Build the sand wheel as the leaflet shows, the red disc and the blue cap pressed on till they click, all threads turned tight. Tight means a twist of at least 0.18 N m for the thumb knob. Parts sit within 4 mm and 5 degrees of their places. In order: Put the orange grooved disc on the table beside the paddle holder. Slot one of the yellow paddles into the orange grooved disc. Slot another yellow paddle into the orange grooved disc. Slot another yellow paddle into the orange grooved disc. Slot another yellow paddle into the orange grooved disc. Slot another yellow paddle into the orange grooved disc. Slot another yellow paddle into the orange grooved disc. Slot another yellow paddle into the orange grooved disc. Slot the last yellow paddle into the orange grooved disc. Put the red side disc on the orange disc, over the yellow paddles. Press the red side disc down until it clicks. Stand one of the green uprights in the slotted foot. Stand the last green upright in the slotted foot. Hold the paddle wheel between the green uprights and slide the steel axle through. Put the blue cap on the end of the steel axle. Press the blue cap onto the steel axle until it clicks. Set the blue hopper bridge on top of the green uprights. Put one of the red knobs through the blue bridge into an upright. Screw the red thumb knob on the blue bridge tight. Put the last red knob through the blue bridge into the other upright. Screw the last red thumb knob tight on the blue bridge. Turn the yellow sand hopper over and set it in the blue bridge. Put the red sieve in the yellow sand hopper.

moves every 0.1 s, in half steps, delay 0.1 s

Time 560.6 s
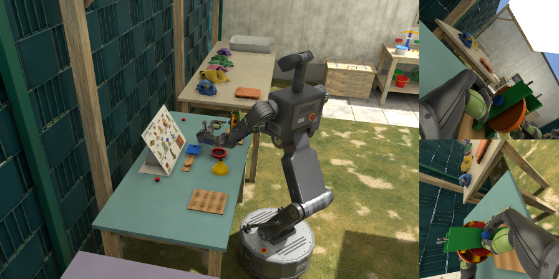C531 R567785789402500520517550585016t515531624i523563625m507561625r490541560l478541554e678766781 L536786793596497529529506404000t521456580i517453624m506456575r490460567l478462560e538765699

R519498495 L513498503500506500500
R527498493 L508496500
R531498492
R528498495
R517498495
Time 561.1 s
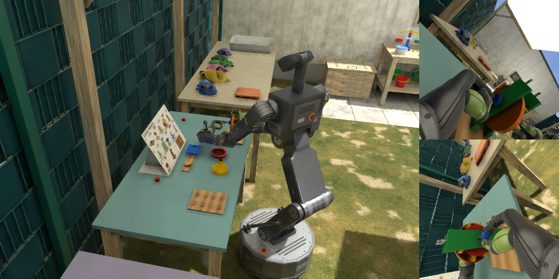C531 R573785787402500520517550585016t515531624i523563625m507561625r490541560l478541554e683765781 L538786793597497526526506404000t521456580i517453624m506456575r490460567l478462560e538764701

R502498499
R488498501
R480496503
R480498503
R490498501
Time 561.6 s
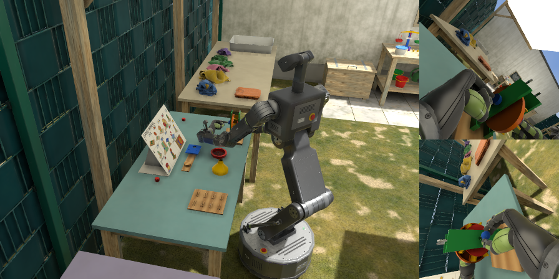C531 R571785788402500520517550585016t515531624i523563625m507561625r490541560l478541554e683765781 L538786793597497526526506404000t521456580i517453624m506456575r490460567l478462560e538764701

hold
hold
hold
R496500499 L506498498
R492500500500498500500 L510498497
R492498500e490496509 L512498497
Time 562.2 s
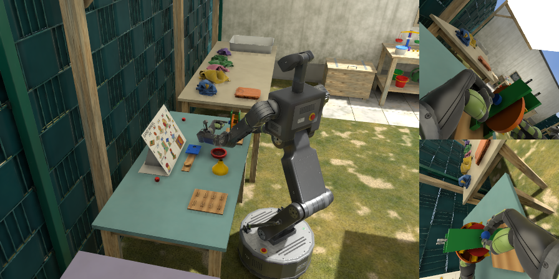C531 R570785788402500520517550585016t515531624i523563625m507561625r490541560l478541554e681766781 L539786793597497526526506404000t521456580i517453624m506456575r490460567l478462560e538765700

R494498500 L509496495
R496500499 L505498497499500498500
Li499497501
hold
R500496500
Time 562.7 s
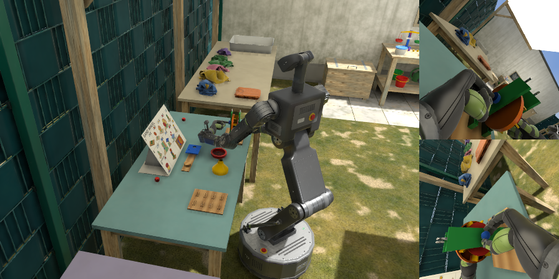C531 R568785788402500519517550585016t515531624i523563625m507561625r490541560l478541554e679765782 L540786793597496526526506404000t521456580i517452624m506456575r490460567l478462560e539766699

R498496499 Li500498501
R496498499 Li500498501
R496498499
R494498502 Li500504499
R494498502
